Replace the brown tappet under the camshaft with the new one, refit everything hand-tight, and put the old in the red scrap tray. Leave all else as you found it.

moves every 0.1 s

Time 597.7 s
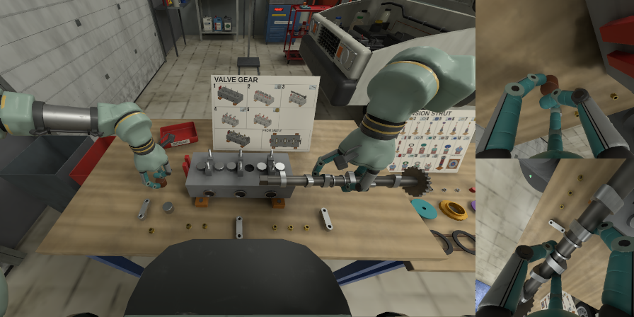C548 R561593309500599486496514599054t500496645i557529646m470522647e623531284 L433628337501600502600499499028t500484621i522489651m478489650e381539298 E500548

L498526498
L499517498e506509507
L499509498
hold
hold
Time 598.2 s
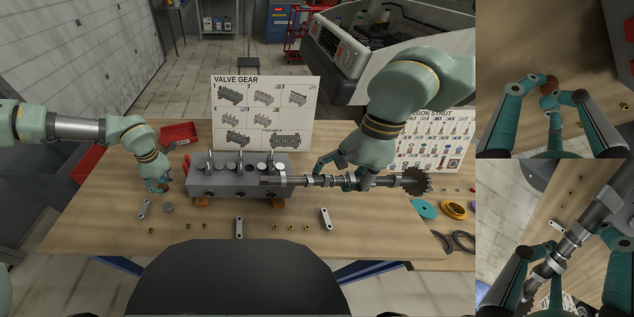C548 R561593309500599486495514599054t500496645i557529646m470522647e623531284 L432636337501600502600499499028t500484621i522489651m478489650e381543299 E500548

hold
Lt500499498i507496500m493496500
hold
hold
Li505497499m495497499
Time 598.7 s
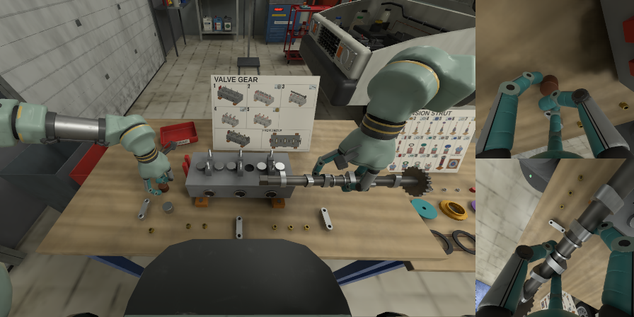C548 R561593309500599486496514599054t500496645i557529646m470522647e623531284 L432636337501600502600499499038t500483619i529485651m472485650e381543299 E500548

Lt500500501i504496499m496497499
Li504496498m496497498
Lt500500502m498498498
Lt500500501i501499498m500499498
Lt500500498i499500498
Lt500500498
Lt500500498
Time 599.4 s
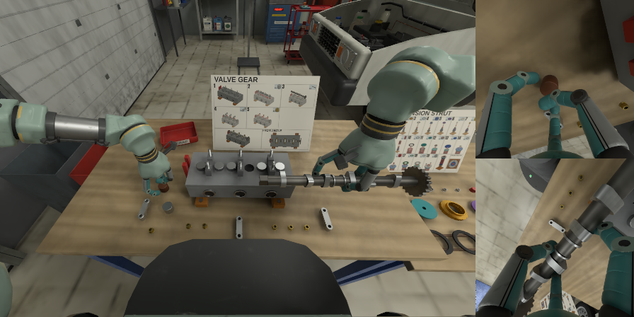C548 R561593309500599486495514599054t500496645i557529646m470522647e623531284 L432636337501600502600499499043t500483619i531482647m469482647e381543299 E500548

Lt500500498
hold
L499498499
L499491499
L499482498
L501472494500503500500t500500501
L503467488500507500500
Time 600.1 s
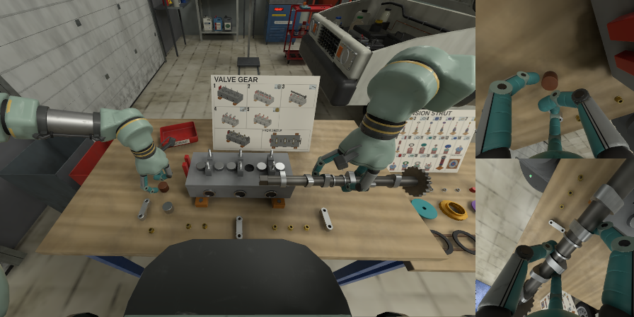C548 R561593309500599486495514599054t500496645i557529646m470522647e623531284 L432630337501600502600499497043t500483618i531482647m469482647e381540298 E500548

L510471473500518501500t500500502
L516480459499528501500
L521495450499534501500t500500502e501500501
L521506450498533501500t500500502e503508506
L515515462498525501500t500500501
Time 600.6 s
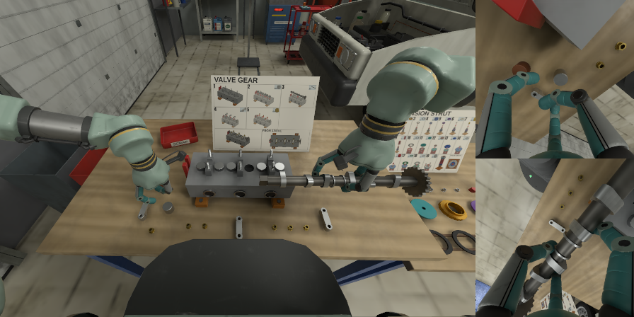C548 R561593309500599486496514599054t500496645i557529646m470522647e623531284 L440626320500600501590500457043t500483621i531482647m469482647e380536296 E500548

L508516477499515500500t500500498
L503512489
hold
Lt500500499
Lt500500499
hold
L499499499500500500500
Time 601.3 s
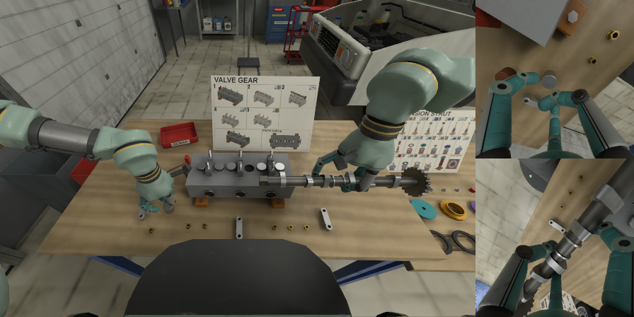C548 R561594309500599486495514599054t500496645i557529646m470522647e623531284 L442630316500600500586500449043t500483618i531482647m469482647e381539298 E500548

L499503499
L499508498t500500501
L499512498
L499514497
L499513498t500500502
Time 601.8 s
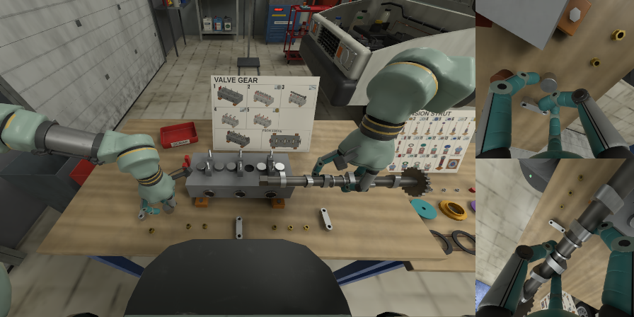C548 R561594309500599486496514599054t500496645i557529646m470522647e623531284 L442634316500600500586500449043t500483619i531482647m469482647e381542299 E500548

L499511498
L499506499t500500502
L499502499
Lt500500498
Lt500500499
Lt500500499
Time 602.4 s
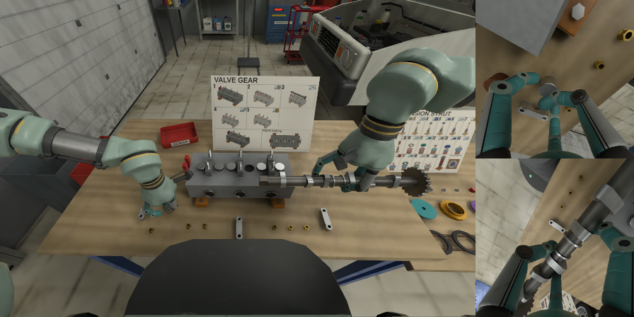C548 R561594309500599486495514599054t500496645i557529646m470522647e623531284 L442637316500600500586500449043t500483620i531482647m469482647e382544300 E500548

Lt500500498i492504500m508505500
Lt500500498i495503502m505503502
Lt500500499i495503502m505503502
Li495503501m506503501
Li493504499m508504499
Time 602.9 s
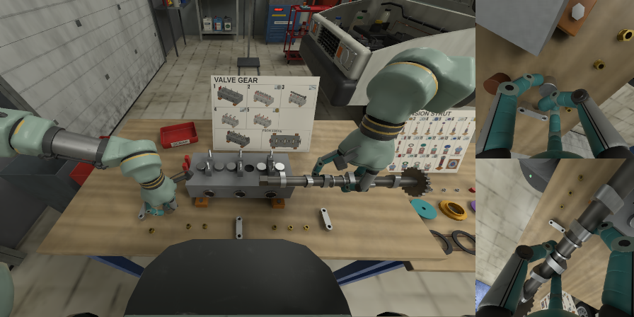C548 R561594309500599486496514599054t500496645i557529646m470522647e623531284 L442637316500600500586500449032t500483618i524486649m476486649e382544300 E500548

Lt500500501i492505499m509505499
Li492505499m509505498
Lt500500501i491504498m510505497
Lt500500501i490503497m510503497
Lt500500501
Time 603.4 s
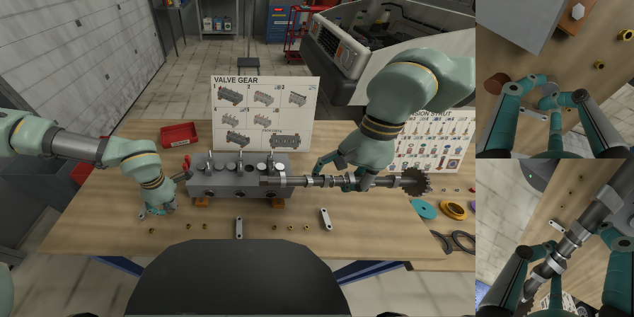C548 R561594309500599486495514599054t500496645i557529646m470522647e623531284 L442637316500600500586500449027t500482620i522490649m479491649e382544300 E500548

Lt500500502m509501497
Lt500501502
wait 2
L499491498
L499480498
L501464500500498500500
L506451501500496501500
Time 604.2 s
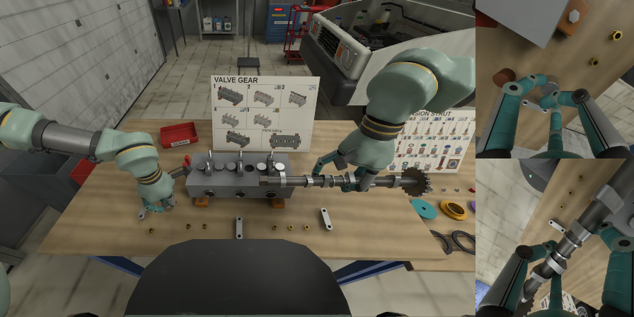C548 R561594309500599486495514599054t500496645i557529646m470522647e623531284 L442629316500600500587500450027t500483622i522490649m479491649e381541299 E500548

L516439505500493502500
L529432510501490503500
L543434516501487503500e544456518
L554441519500486504500
L563451523500486504500
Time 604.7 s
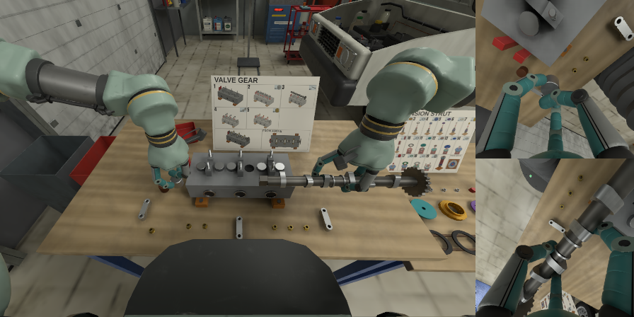C548 R561594309500599486495514599054t500496645i557529646m470522647e623531284 L458603323495600500594505466027t500483622i522490649m479491649e393523303 E500548

L569460525501486503500
L572469526502486503500
L574477527502486503500
L575485528502486503500
L575492528502486503500
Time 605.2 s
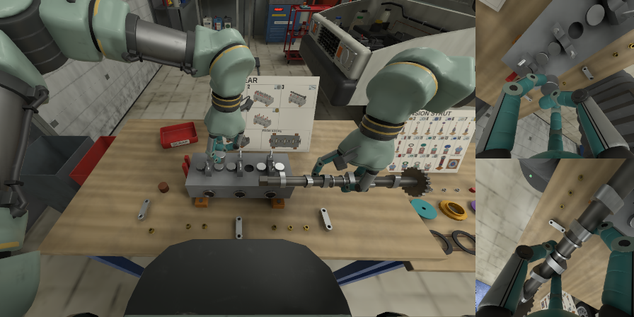C548 R561594309500599486495514599054t500496645i557529646m470522647e623531284 L490592335489599500598511486027t500483622i522490649m479491649e427515313 E500548

L567502524502487503500
L555510520502489502500
L535518513502493501500
L517522507
L504525502
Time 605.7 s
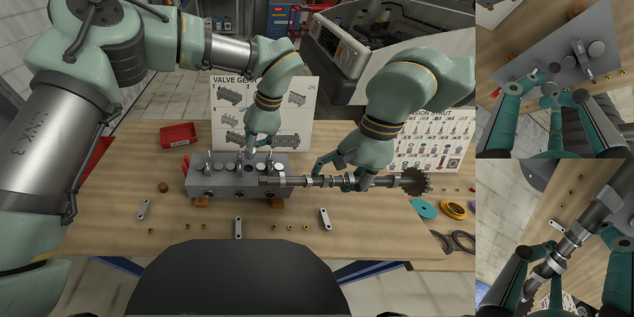C548 R560594308500599486495514599054t500496645i557529646m470522647e622531284 L508598343486599500599514499027t500483622i522490649m479491649e452521317 E500548

L499526499
L498524498
L498521498
L499513498
hold
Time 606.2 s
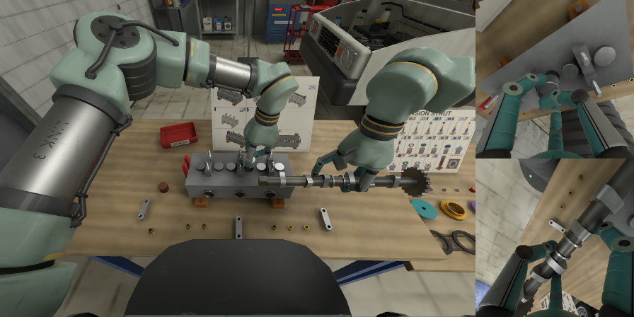C548 R560594308500599486495514599054t500496645i557529646m470522647e622531284 L509608343486599501599514499027t500483622i522490649m479491649e453528319 E500548

hold
hold
hold
hold
L498500499501499501500
L498503498502499502500
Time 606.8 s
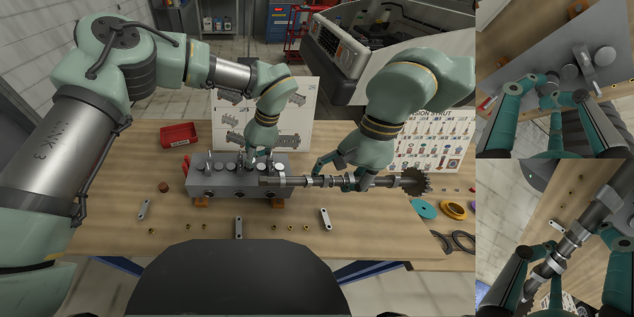C548 R560594308500599486495514599054t500496645i557529646m470522647e622531284 L509608343486599501599514499027t500483622i522490649m479491649e453528319 E500548

L498505498
L498506498
L498506498
L498505498
L498504498
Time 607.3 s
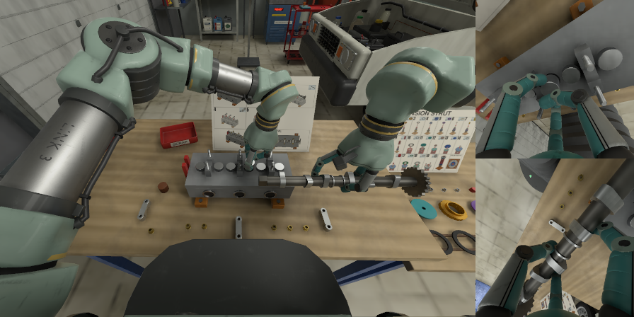C548 R560594308500599486496514599054t500496645i557529646m470522647e622531284 L508611343485599502599515500027t500483622i522490649m479491649e454529319 E500548

L499502498500500499500
L499501498500500498500
L498500498500500496500
L497500498500500494500
L496500498500500492500
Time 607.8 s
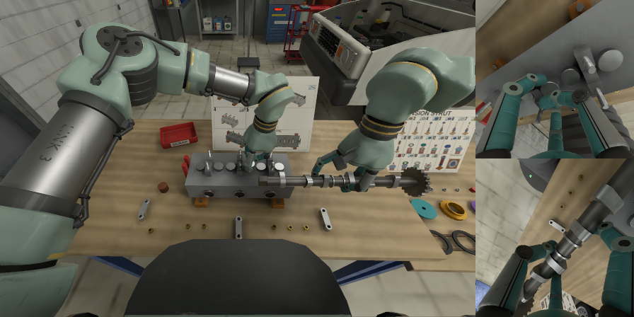C548 R560594308500599486495514599054t500496645i557529646m470522647e622531284 L508613343488599502599512500027t500483622i522490649m479491649e451531320 E500548

L495500498500500491500
L495501498500500492500
L496503498500500494500
L497504498
L498504498
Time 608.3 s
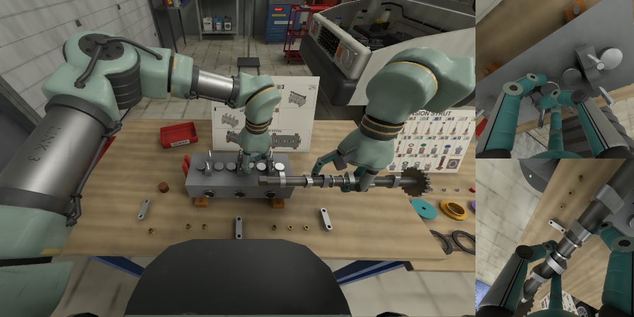C548 R560594308500599486495514599054t500496645i557529646m470522647e622531284 L508614343499600502600501500027t500483622i522490649m479491649e444534321 E500548

L498503498
hold
hold
hold
Lt500499499i507496500m493496500
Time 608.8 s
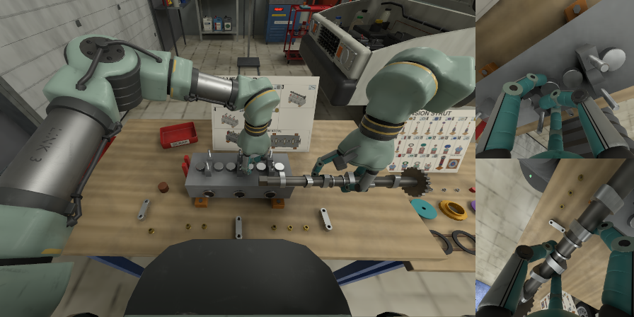C548 R560594308500599486496514599054t500496645i557529646m470522647e622531284 L508615343499600502600501500027t500483622i522490649m479491649e444534321 E500548

Lm494497499
Li506497499m495497499
L499499499t500500501i506496499m494496499
Lt500501502i504497500m494496500
Lt500500501i502498500m496497500
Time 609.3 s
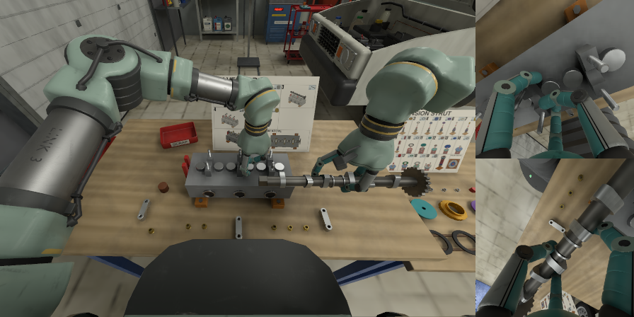C548 R560594309500599486495514599054t500496645i557529646m470522647e622531284 L508615343499600502600501500040t500483622i530485648m471486648e444534322 E500548

Lt500500498i500498500m498497500
Lt500500499i500498499
Lt500501498m500498499
Lt500500498
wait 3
L499490498
L499481498t500500501
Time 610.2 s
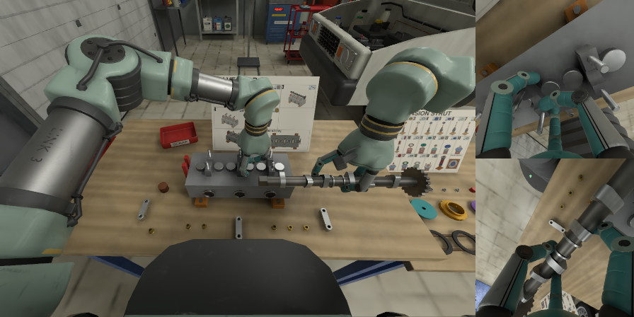C548 R560594308500599486495514599054t500496645i557529646m470522647e622531284 L508615343499600502600501500043t500483619i531483647m469483647e444534321 E500548

L499469498
L498463498t500500502
L496461497i500500499
L493463496501498500500
L484471493500494500500t500500498
